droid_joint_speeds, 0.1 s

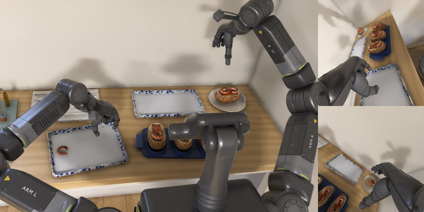R joints 133 31 -74 69 -98 103 -143, 560 -201 1227, 0 0 -100, 100 0 0, 96, tips 15 -12 123, 21 106 124, 4 106 125, -13 107 122, -28 104 102. L joints 113 60 -89 104 113 -66 -22, 486 195 965, 0 -1 -100, -41 91 -1, 33, tips 15 -14 124, 15 -80 125, 6 -44 74, -10 -40 66, -21 -39 60. Torso joints 185. Base. Camera -295 252 1732, 74 -22 -63, -20 -97 11

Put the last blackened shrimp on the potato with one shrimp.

[0.00, 0.00, 0.00, 0.00, 0.00, 0.00, 0.00, 0.00, 0.000, 0.000, 0.000, 0.000, 0.000, 0.000, 0.000, 0.000, 0.000, 0.000, 0.000, 0.000, 0.000, 0.000, 0.000, -0.07, 0.50, 0.02, 0.05, -0.27, 0.01, 0.20, 0.66, 0.000, 0.000, 0.000, 0.000, 0.000, 0.000, 0.000, 0.000, 0.000, 0.000, 0.000, 0.000, 0.000, 0.000, 0.000, -0.001, 0.000, 0.000, 0.00]
